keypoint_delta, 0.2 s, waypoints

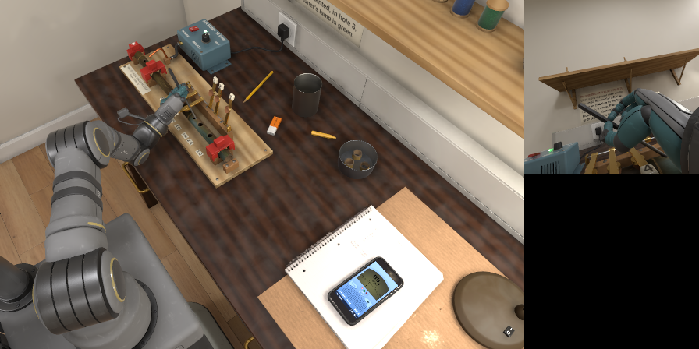R -220 776 806, 18 12 98, 79 -61 -7, 0, tips 15 30 91, 16 45 92, 6 37 53. Base. Camera 884, 0 83 56, 100 0 0

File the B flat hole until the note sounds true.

R497496503500499501500499501t502515491i504485489
